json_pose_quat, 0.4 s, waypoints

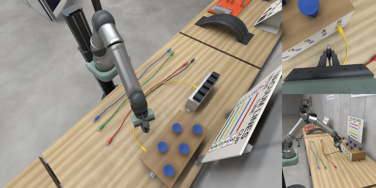R 643 -198 86, 34 -16 -93, -43 -90 0, 16. Base. Camera 793 -344 822, -37 34 -86, 74 67 -6
{"arm": {"position": [0.643, -0.198, 0.086], "rotation": [0.042, 0.957, -0.218, 0.188], "gripper": 0.016}, "base": [0.000, 0.000, 0.000]}

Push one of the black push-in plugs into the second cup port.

{"arm": {"position": [0.647, -0.123, 0.082], "rotation": [0.015, 0.979, -0.070, 0.193], "gripper": 0.000}, "base": [0.000, 0.001, 0.000]}
